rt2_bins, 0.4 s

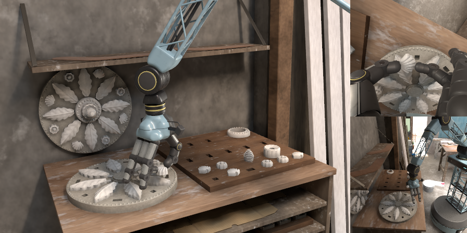R 737 91 92, -2 -1 -100, 12 99 -2, 28, tips 0 -28 158, 30 95 176, 0 23 160, -30 107 171. Base. Camera 36 867 541, 61 -75 -27, -78 -62 -5

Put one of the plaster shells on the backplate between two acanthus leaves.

0 160 190 124 131 129 231 233 128 128 128 128 128 128 128 128 128 128 128 128 128 128 128
